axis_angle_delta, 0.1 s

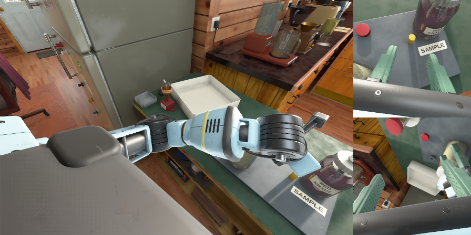R 535 -199 354, 55 33 -77, -83 15 -53, 92. L 542 -82 184, 55 -41 -73, -61 -79 -2, 47. Base. Camera 168 51 557, 55 45 -70, 63 -78 0

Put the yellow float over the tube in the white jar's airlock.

right position: 0.0 0.0 0.0
left position: 2.5 -2.4 -4.0; rotation: -0.33 0.04 -0.94 2.1
base: 0.0 0.0 0.0
